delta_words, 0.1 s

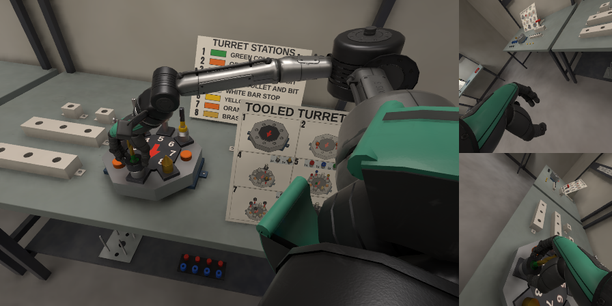R -198 387 390, 2 100 0, -95 2 30, 32, tips 12 22 124, 24 70 125, 7 69 124, -10 41 56, -22 41 51. L -575 216 -144, 0 100 -2, 78 -1 -62, 43, tips 15 -17 125, 24 -76 125, 6 -76 125, -10 -41 66, -22 -39 59. Base. Head -51 38. Camera 507, 5 66 75, 100 -8 0

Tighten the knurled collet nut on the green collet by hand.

R left 2 up 1 near 1 cw 19 close 15t509537486i497481494m499485494r500502499l500501499 L left 1 up 1 tipaway 0t500500500m500500500r500500500l501500500 B500500500
